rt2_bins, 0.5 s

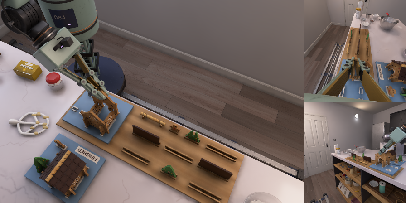R 721 261 161, 36 60 -72, 86 -51 0, 7. Base. Camera 1246 427 892, -55 2 -84, 4 100 0

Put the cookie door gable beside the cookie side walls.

0 128 128 118 128 128 128 244 128 128 128
